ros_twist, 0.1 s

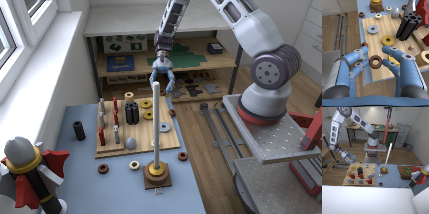R 643 -231 87, 14 78 -61, 98 -18 -1, 31, tips 18 -24 147, 18 23 147, -18 24 147, -18 -24 147. Base. Camera 790 617 686, -13 -77 -63, -99 16 1

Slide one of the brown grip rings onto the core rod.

twist: {linear: {x: 0.002, y: 0.009, z: 0.049}, angular: {x: 0.00, y: 0.00, z: 0.00}}
gripper: {position: 0.031}
thumb: {thumb_x: 0.000, thumb_y: 0.000, thumb_z: 0.000}
index: {index_x: 0.000, index_y: 0.000, index_z: 0.000}
middle: {middle_x: 0.000, middle_y: 0.000, middle_z: 0.000}
ring: {ring_x: 0.000, ring_y: 0.000, ring_z: 0.000}
cmd_vel: {linear: {x: 0.000, y: 0.000}, angular: {z: 0.00}}
